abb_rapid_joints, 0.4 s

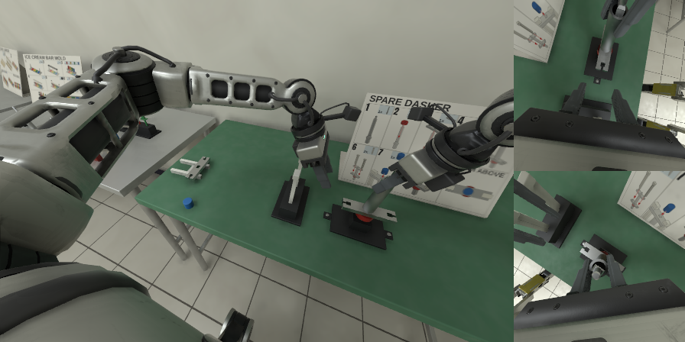R joints 118 42 -119 108 -77 56 13, 470 -127 170, 23 25 -94, 74 -68 0, 28. L joints 98 29 -100 94 -69 56 -29, 466 -4 156, 2 -51 -86, -100 -3 0, 48. Torso joints 378. Base. Head 24 43. Camera 116 33 456, 67 29 -68, 40 -92 0
T_ROB_R: MoveAbsJ [118.1,42.2,-118.7,108.2,-77.5,55.9,13.0], vmax, fine, tool0;
T_ROB_R: g_MoveTo 27.6;
T_ROB_L: MoveAbsJ [98.2,29.0,-100.2,93.8,-68.8,56.1,-29.4], vmax, fine, tool0;
T_ROB_L: g_MoveTo 47.8;
Set_torso [377.8];
Set_base [0.0,0.0,0.0];
Set_head [23.7,42.9];

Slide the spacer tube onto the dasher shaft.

T_ROB_R: MoveAbsJ [118.2,42.2,-118.6,108.2,-77.3,56.1,13.0], vmax, fine, tool0;
T_ROB_R: g_MoveTo 50.6;
T_ROB_L: MoveAbsJ [98.5,29.4,-100.1,94.1,-68.8,56.2,-29.1], vmax, fine, tool0;
Set_head [23.5,42.9];
